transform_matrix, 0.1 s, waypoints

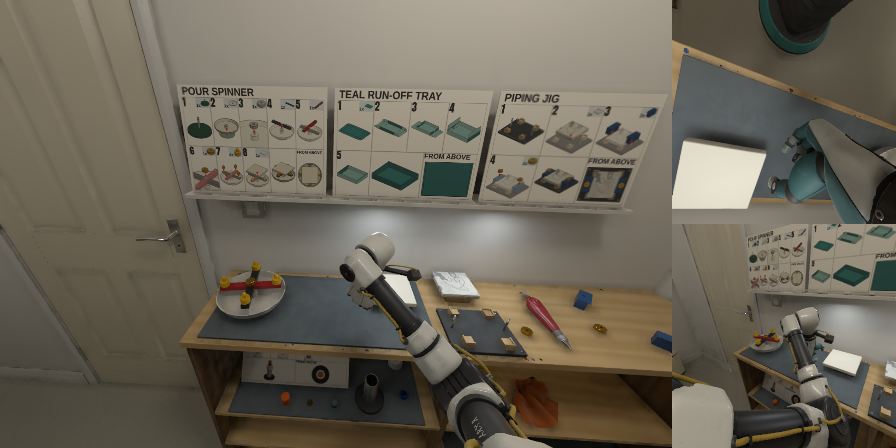R 469 -502 110, 48 -62 -62, -20 61 -77, 25, tips 15 19 124, 15 75 125, 7 44 74, -10 40 66, -21 39 60. Base. Head -38 24. Camera 84 -62 618, 71 -55 -44, -61 -79 2
matrix: -0.853 -0.204 0.480 0.469 -0.495 0.606 -0.623 -0.502 -0.164 -0.769 -0.618 0.110; gripper: 0.025; thumb: 0.015 0.019 0.124; index: 0.015 0.075 0.125; middle: 0.007 0.044 0.074; ring: -0.010 0.040 0.066; little: -0.021 0.039 0.060
base: 0.000 0.000 0.000
head: -0.655 0.419

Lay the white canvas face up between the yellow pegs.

matrix: -0.787 -0.335 0.518 0.448 -0.613 0.520 -0.595 -0.532 -0.070 -0.786 -0.615 0.102; gripper: 0.026; index: 0.015 0.074 0.126; middle: 0.007 0.043 0.074
